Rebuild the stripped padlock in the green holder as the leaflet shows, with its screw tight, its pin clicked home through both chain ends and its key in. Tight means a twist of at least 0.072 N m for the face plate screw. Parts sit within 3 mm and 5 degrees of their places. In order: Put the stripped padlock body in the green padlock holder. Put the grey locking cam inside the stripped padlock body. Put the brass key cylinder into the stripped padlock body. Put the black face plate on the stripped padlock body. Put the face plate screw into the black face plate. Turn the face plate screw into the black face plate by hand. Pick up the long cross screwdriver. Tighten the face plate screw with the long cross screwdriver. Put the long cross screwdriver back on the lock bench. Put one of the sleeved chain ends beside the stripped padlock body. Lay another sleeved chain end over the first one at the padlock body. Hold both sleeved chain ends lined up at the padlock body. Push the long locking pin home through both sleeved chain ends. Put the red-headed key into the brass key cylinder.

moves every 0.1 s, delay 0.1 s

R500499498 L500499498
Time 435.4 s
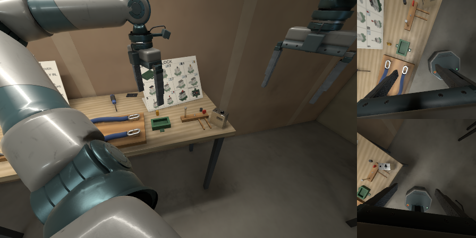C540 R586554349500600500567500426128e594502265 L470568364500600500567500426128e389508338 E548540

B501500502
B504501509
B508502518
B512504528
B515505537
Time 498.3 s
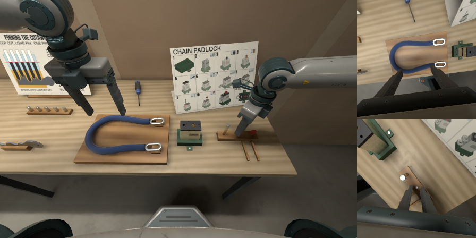C550 R562617331500600500571500570027e641533302 L440581323500600500600500501096e362502291 E500550

L500499500
R499499499
hold
L500500499
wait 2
R500504499
R500508500
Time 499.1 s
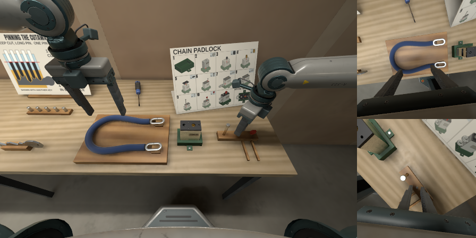C550 R562617331500600500571500570027e640533302 L440581324500600500600500501096e362502291 E500550

R500512500
R499511500500499499500
R499507499
L500499499
R500500499
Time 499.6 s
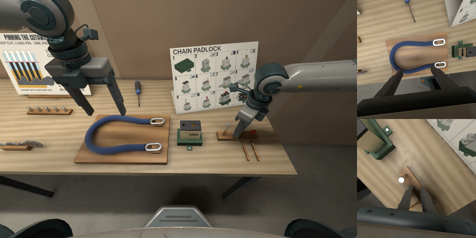C550 R562621331501600500570500571027e640535304 L440581324500600500600500501096e362502291 E500550

hold
R500500499501500500473
hold
R500499499
hold
hold
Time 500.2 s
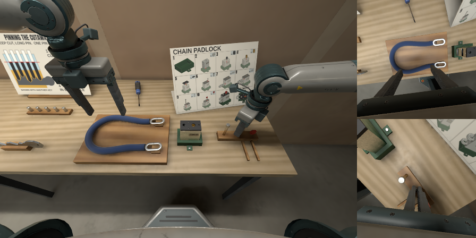C550 R562621331501600501570499571007e640535304 L440581324500600500600500501096e362502291 E500550

hold
R500491499
R500481499
R500468499
R498458499e500479495
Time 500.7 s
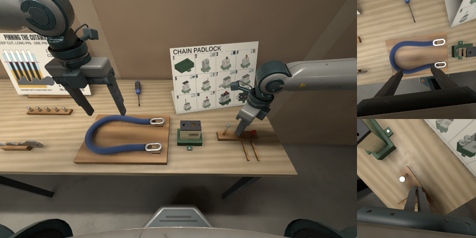C550 R562618331500600501570499571007e640534303 L440581324500600500600500501096e362502291 E500550

R492450498499500500500e494472499
R482446498e486468506
R467452498499500500500e473467518
R452462497e462470529
R442476497e452474537
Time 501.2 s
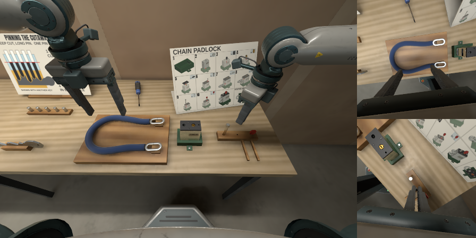C550 R555598331500600500570499571007e637523304 L440582324500600500600500501096e362502291 E500550

R436487496e445479540
R434495496e443483539
R435498495500501501500e442487536
R442500496e447493531
R452503496e457496524
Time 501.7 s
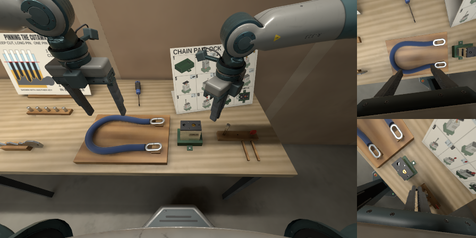C550 R528593329501600500571499571007e614513319 L440582324500600500600500501096e363502291 E500550

R469508497499500502500
R484512498
R495511499500500501500
hold
hold
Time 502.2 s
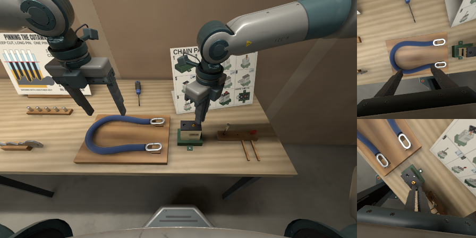C550 R518597329500600499571501570007e601513326 L440581324500600500600500501096e363502291 E500550

hold
hold
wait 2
R502499499
hold
R502499499
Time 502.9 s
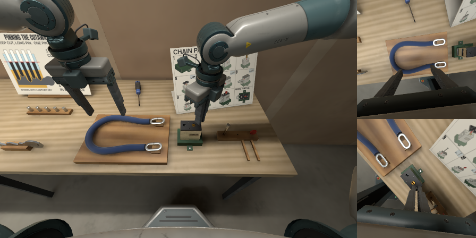C550 R518597329500600500571500570007e601513326 L440581324500600500600500501096e363502291 E500550

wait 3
R501500499
R500502500
R500503500
R500504500
R500503500
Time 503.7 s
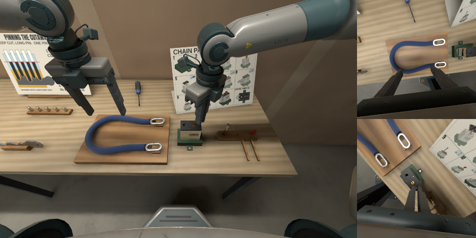C550 R518598329500600500571500570007e601514326 L440581324500600500600500501096e363502291 E500550

R501504499
R501504499
R501505499
R501499499
hold
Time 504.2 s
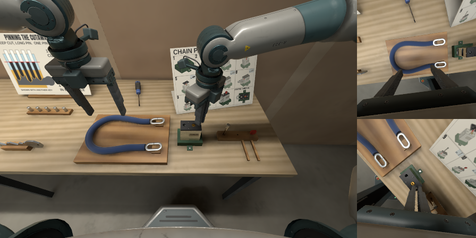C550 R518599329500600500571500570007e601515327 L440581324500600500600500501096e363502291 E500550

hold
hold
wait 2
R501500498
hold
R501501497
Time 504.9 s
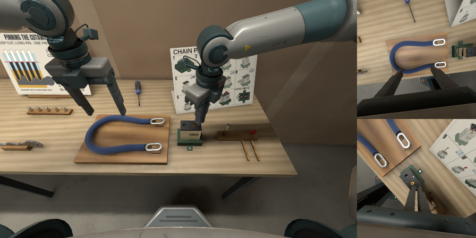C550 R518599329500600500571500570007e601515327 L440581324500600500600500501096e363502291 E500550

hold
hold
hold
R502501499
R502501500
R501501500
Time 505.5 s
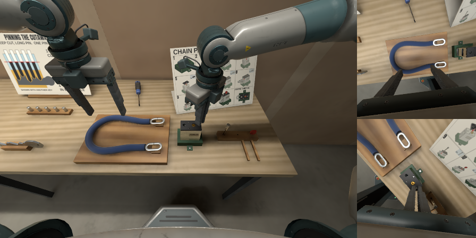C550 R518599329500600500571500570007e601515327 L440582324500600500600500501096e363502291 E500550

hold
R500501500
R499501500
hold
R499501499
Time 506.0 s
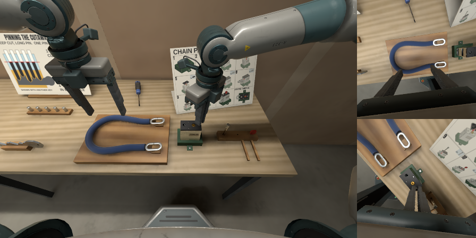C550 R518599329500600499571500570007e601515327 L440581324500600500600500501096e363502291 E500550

R500501498
hold
R501502498
R501503499
R501504499
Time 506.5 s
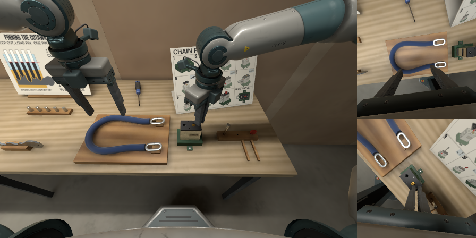C550 R518599329500600500571500570007e601515327 L440581324500600500600500501096e363502291 E500550

R501505499
R501505499
R501499499
hold
hold
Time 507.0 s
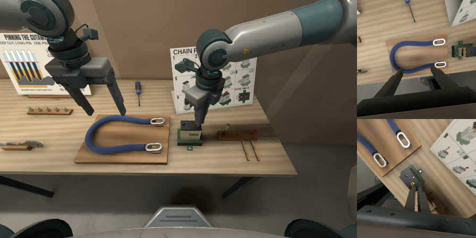C550 R518601329500600500571500570007e601516327 L440582324500600500600500501096e363502291 E500550

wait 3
R501500499
R501501499
R501503499
R501505499
R501499499
hold
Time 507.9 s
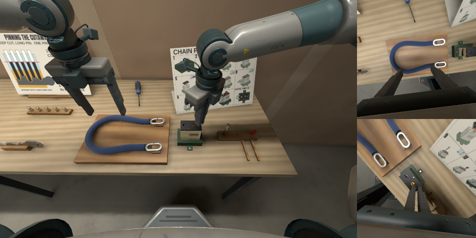C550 R518601329500600500571500570007e601516328 L440581324500600500600500501096e363502291 E500550

hold
hold
hold
hold
hold
R501500499
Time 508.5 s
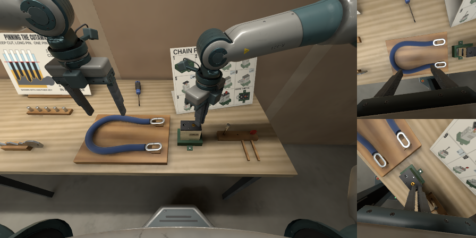C550 R518600329500600500571500570007e601516327 L440581324500600500600500501096e363502291 E500550

R502501500
hold
hold
R501501500
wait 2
R500501499
hold
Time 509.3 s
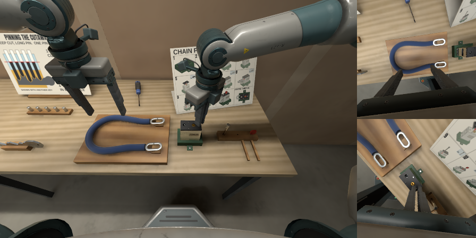C550 R518601329500600499571501570007e601516328 L440582324500600500600500501096e363502291 E500550

hold
R501501498
hold
R502501499
hold
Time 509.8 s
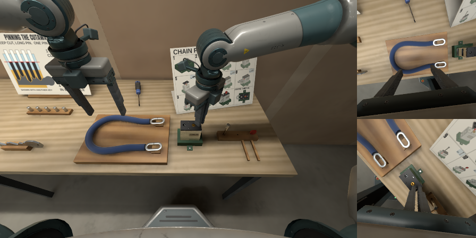C550 R518600329500600500571500570007e601516327 L440582324500600500600500501096e363502291 E500550

hold
R501501499500500499500
R501503499
R501504499
R501506499
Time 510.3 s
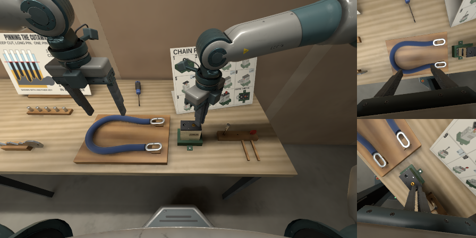C550 R518601329500600500571500570007e601516328 L440581324500600500600500501096e363502291 E500550

R501499499
hold
hold
hold
hold
hold
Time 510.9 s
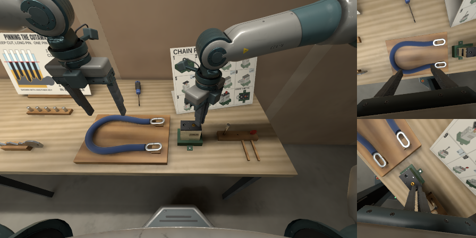C550 R518600329500600499571500570007e601516327 L440581324500600500600500501096e363502291 E500550

R501500499
R501501499
R501503499
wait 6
R501502500
R502502500
R502502499
R502503498
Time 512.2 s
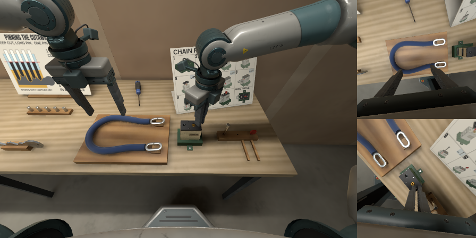C550 R518601329500600499571500570007e601517328 L440582324500600500600500501096e363502291 E500550

hold
R501502498
hold
R500502497
R500502498
R499503499
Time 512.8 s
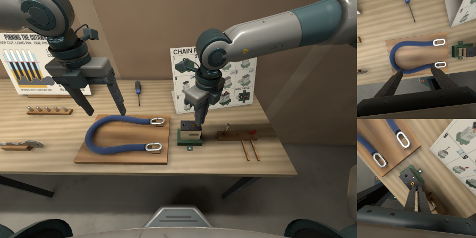C550 R518600329500600500571500570007e601516328 L440582324500600500600500501096e363502291 E500550

hold
R500502500
R500502500
R500502501
R501502501
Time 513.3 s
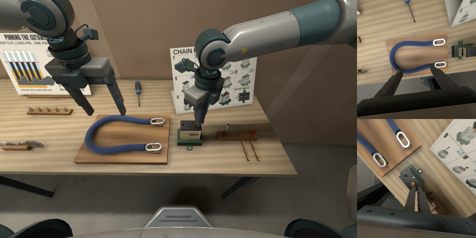C550 R518601329501600500571500570007e600517328 L440581324500600500600500501096e363502291 E500550

R502502501
R503502500
R504502499
R504503499
R504503498
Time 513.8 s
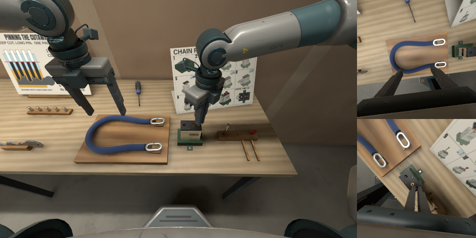C550 R518601329500600499571500570007e601517328 L440582324500600500600500501096e363502291 E500550

R504503497
R504502497
hold
R503503496
R502503496
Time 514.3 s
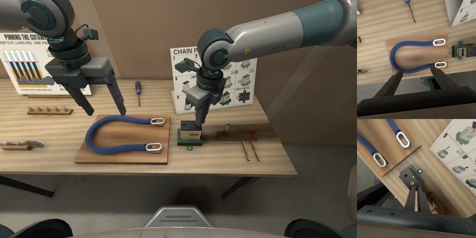C550 R519600329500600500571500570007e602517327 L440582324500600500600500501096e363502291 E500550

R501503495
hold
R500502496
R499502498
R500501498
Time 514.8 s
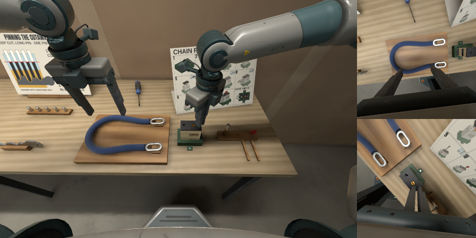C550 R518601328500600500571500570007e601517328 L440581324500600500600500501096e363502291 E500550

hold
R501501499
R501502499501500500500
hold
R501502499
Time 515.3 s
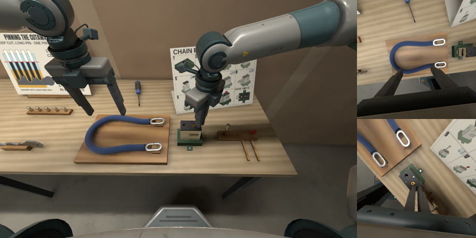C550 R518602328501600500571499570007e601517328 L440581324500600500600500501096e363502291 E500550

R501502499
R501503499
hold
R501504499500500499500
hold
R501503499
R501502499
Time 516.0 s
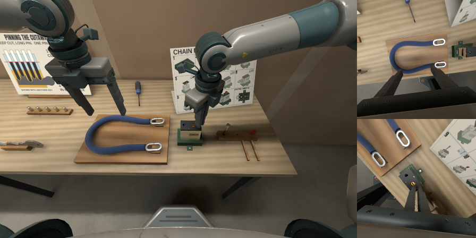C550 R518602329501600501571498571007e600517328 L440582324500600500600500501096e363502291 E500550

hold
R501499499
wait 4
R501500499500510500500
R501500499501521500500
R501500499501538500500e498494499
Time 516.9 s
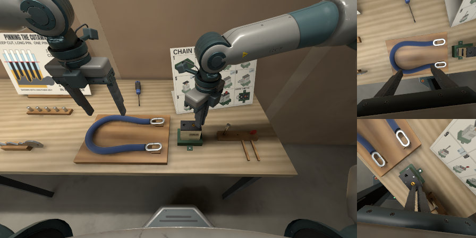C550 R518602328501600501572498569007e600517328 L440581324500600500600500501096e363502291 E500550

R501500499501551500500
R501500499501562501500e497486496
R501500499501567501500
R501500499501569501500
R501500498500570501500e495487496
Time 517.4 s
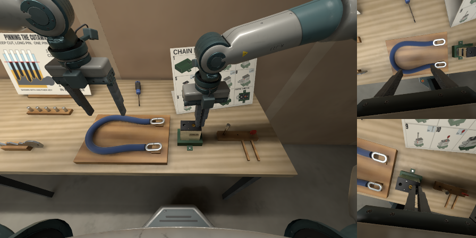C550 R518602329501600502600499502008e599512327 L440582324500600500600500501096e363502291 E500550

R501500499500570501500
R501500499500570501500e494483495
R501500499500570500500
R501500499501570500500
R501500499501570500500e493484494
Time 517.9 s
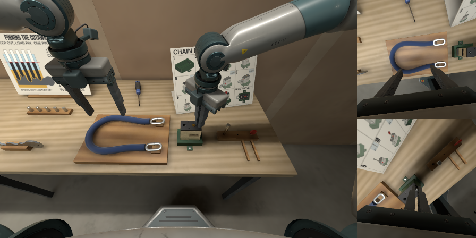C550 R518602329501600500554499416007e597506325 L440582324500600500600500501096e363502291 E500550

R501500499501570500500
R501500499501571501500e492481492
R501500499501571500500
R501500499501570500500
R501500499501570500500e488479492
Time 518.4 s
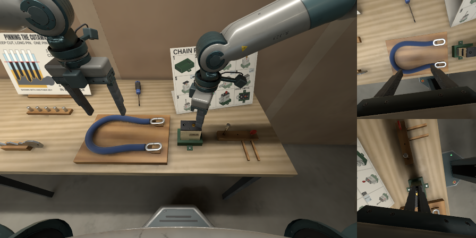C550 R518602328501600500455500411007e594498322 L440581324500600500600500501096e363502291 E500550

R501500499501570500500
R501500499501570500500
R501500499501570500500e484477489
R501500499500570500500
R501500499500571500500e478474487
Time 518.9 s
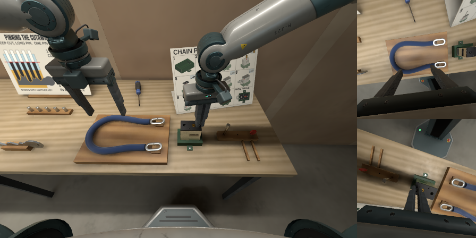C550 R518602328500600500400500493007e589489318 L440582324500600500600500501096e363502291 E500550

R501500499500571500500
R501500499500570499500
R501500499500569499500
R501500499500567499500
R501500499500563500500
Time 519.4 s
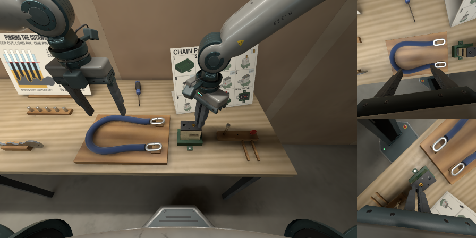C550 R518602329500600500443500582007e580478311 L440582324500600500600500501096e363502291 E500550

R501500499500551500500
R502500499500537500500
R502500499500521499500
hold
hold
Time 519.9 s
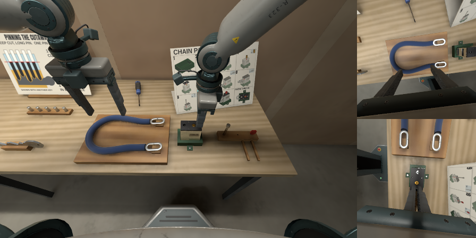C550 R518602329499600500510500599007e570471306 L440582324500600500600500501096e363502291 E500550

hold
R501500499500500500510
hold
R501499499
hold
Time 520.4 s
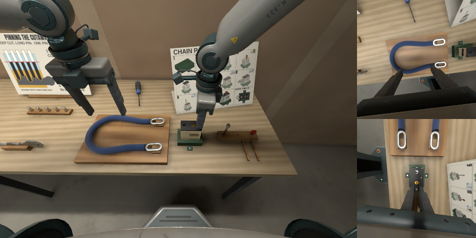C550 R518602328500600500513500599017e569470306 L440582324500600500600500501096e363502291 E500550

R501499499501498500500
R501499499501490500500
R501500499500479501500
R501499499500463501500
R501500499500449500500
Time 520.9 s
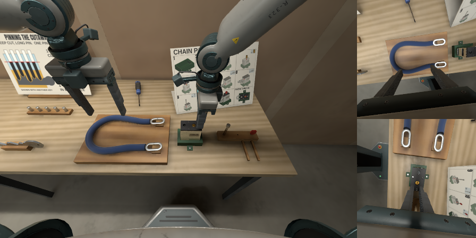C550 R518602328500600500498500600017e571471306 L440582324500600500600500501096e363502291 E500550

R501500499500438500500e536532522
R500500499500433500500e540540526
R501499499500431501500
R502499500500431501500
R501499499500430501500
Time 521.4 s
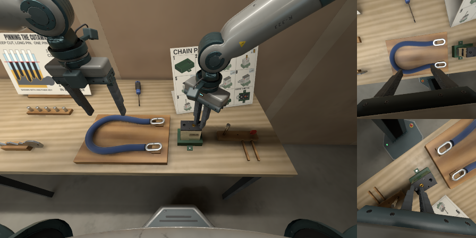C550 R518602328500600499419500559017e585483314 L440581324500600500600500501096e363502291 E500550

R501500499500430500500e517526513
R500500499501430500500
R501500499501430500500
R501499498500430500500e512525511
R501499499500430500500e511523510
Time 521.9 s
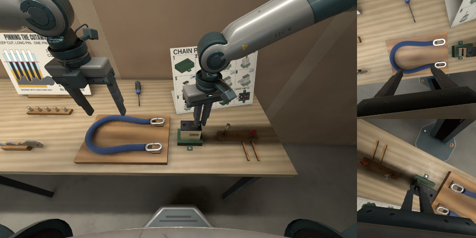C550 R518602328500600500408500461017e593494320 L440581324500600500600500501096e363502291 E500550

R501499499500430501500
R500500499500430501500e509521508
R501500499500430500500
R501500499500430500500e505518507
R501499499500429500500
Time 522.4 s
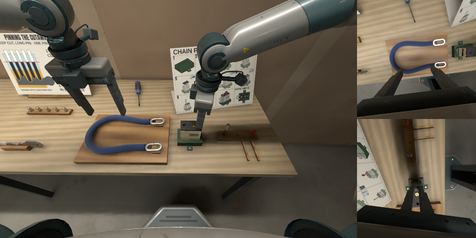C550 R518602328500600500486500401017e597503323 L440582324500600500600500501096e363502291 E500550

R501499499500429500500
R501499499500430500500e505518506
R501500499500430500500
R500500499500430500500e503515505
R500500499500430500500
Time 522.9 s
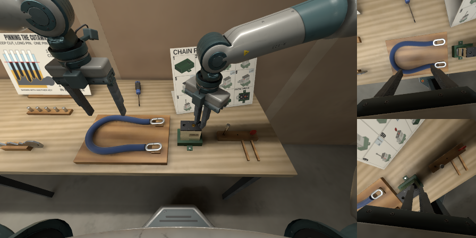C550 R519602328500600500578500438017e600511326 L440582324500600500600500501096e363502291 E500550

R500499499500430500500
R500499499500430500500e504515504
R501499499500432500500
R501500499500437500500
R501500499500449500500e502511503
